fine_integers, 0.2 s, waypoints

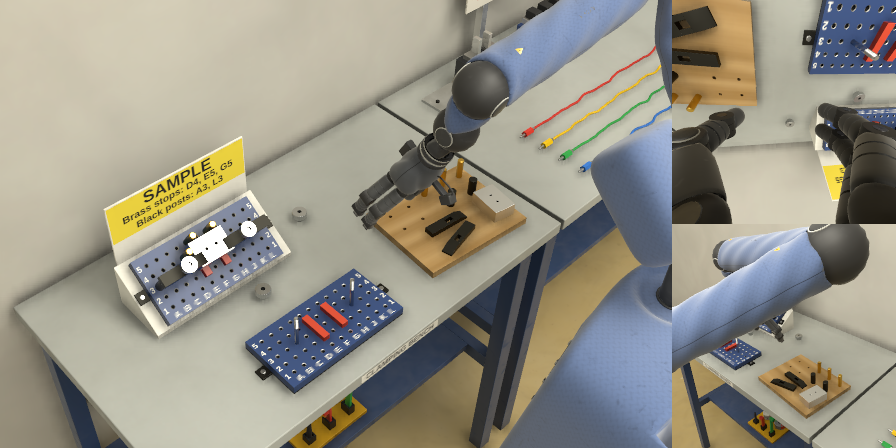R 650 -67 1017, 44 14 -89, -7 99 12, 97, tips 0 -64 177, 15 54 178, -15 55 178. Base. Camera -259 766 2155, 57 -44 -70, -61 -79 1
65045,-6702,101667,-617,26764,1812,9687,0,-6446,17695,1517,5439,17826,-1517,5543,17837,0,0,0

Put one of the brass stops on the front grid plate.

68060,-17074,101562,-560,26720,1603,6598,0,-5043,17695,1517,3500,17827,-1517,3664,17837,0,5,5
